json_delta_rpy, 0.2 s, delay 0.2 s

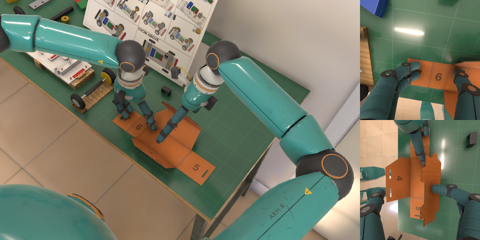R 486 -71 99, -20 30 -93, 95 -17 -26, 113, tips 0 -78 144, 12 28 130, -12 76 146. L 505 80 18, -1 6 -100, -16 -99 -6, 68, tips 0 78 144, 12 -7 147, -12 -8 147. Base. Camera 13 -244 869, 52 18 -84, 40 -92 5

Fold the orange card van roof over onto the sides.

{"right": {"position": {"x": -15.2, "y": 4.7, "z": -4.1}, "rotation": {"roll": 0.4, "pitch": -2.3, "yaw": -0.5}}, "left": {"grip": 0.52}}
